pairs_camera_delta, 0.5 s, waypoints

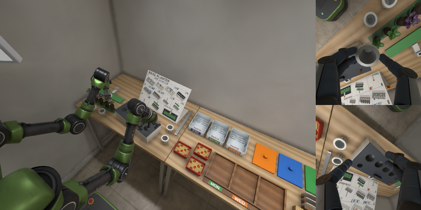R -59 138 951, -11 57 81, -99 0 -13, 73, tips 0 -46 146, 12 45 147, -12 44 147. L -371 -75 1149, -3 71 70, -25 -69 68, 47, tips 0 32 145, 12 -32 146, -12 -33 146. Base. Camera 976, 2 -71 -71

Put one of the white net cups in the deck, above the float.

R: position x=+0 y=+0 z=+0 grip=+1 thumb thumb_x=+0 thumb_y=+0 thumb_z=+0 index index_x=+0 index_y=+0 index_z=+0 middle middle_x=+0 middle_y=+0 middle_z=+0 | L: position x=+104 y=+57 z=+4 rotation rx=-0.2 ry=+5.3 rz=+4.9 grip=-15 thumb thumb_x=+0 thumb_y=-8 thumb_z=-1 index index_x=+0 index_y=+7 index_z=-1 middle middle_x=+0 middle_y=+7 middle_z=-1 | base forward=+0 left=+0 turn_left=+0.0
